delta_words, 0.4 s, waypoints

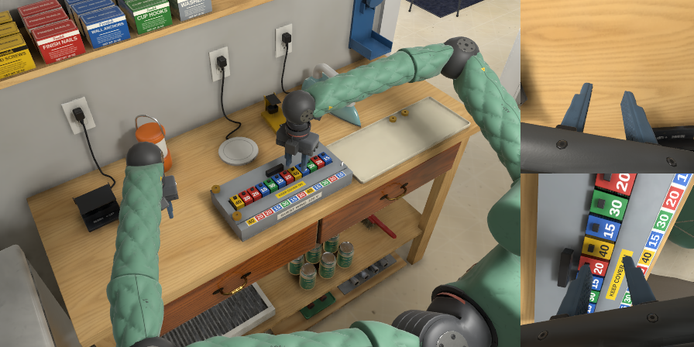R 74 949 953, -1 100 0, 87 1 -49, 38. L -298 959 781, 0 100 0, -97 0 -25, 36. Base. Camera 1066, -2 72 70, 100 3 0

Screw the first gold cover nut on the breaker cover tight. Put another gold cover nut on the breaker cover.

R right 93 away 81 ccw 16 L right 41 down 3 away 38 ccw 41 B500500500
